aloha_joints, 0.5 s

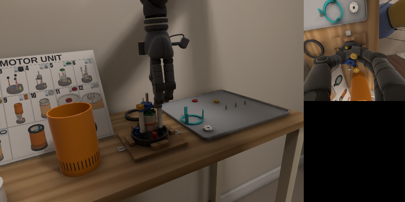R joints 93 27 -116 128 -69 -12 41, 520 -75 135, -1 0 -100, -84 55 0, 9, tips 0 -22 175, 15 0 172, -15 19 178. Torso joints 896. Base. Camera 163 308 307, 68 -66 -32, -71 -70 -7
[1.622, 0.474, -2.020, 2.229, -1.206, -0.214, 0.716, 0.06, 0.000, -0.022, 0.175, 0.015, 0.000, 0.172, -0.015, 0.019, 0.178, 0.896, 0.000, 0.000, 0.000]

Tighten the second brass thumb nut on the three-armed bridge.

[1.655, 0.464, -2.061, 2.221, -1.167, -0.204, -0.091, 0.09, 0.000, -0.020, 0.177, 0.015, 0.015, 0.178, -0.015, 0.015, 0.179, 0.897, 0.000, 0.000, 0.000]
